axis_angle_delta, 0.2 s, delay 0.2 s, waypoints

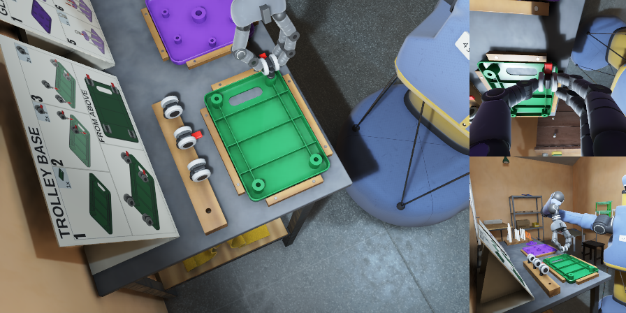R 470 -342 82, 7 34 -94, -95 32 5, 29, tips 0 -26 176, 15 25 178, -15 26 178. Base. Camera 866 29 917, -21 -28 -94, -74 67 -4

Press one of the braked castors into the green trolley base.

position: -0.1 0.0 -1.8; rotation: -0.99 -0.11 -0.03 0.8; gripper: 1.5; thumb: 0.0 2.7 -1.2; index: 0.0 -2.3 -0.9; middle: 0.0 -2.4 -0.9
base: 0.0 0.0 0.0
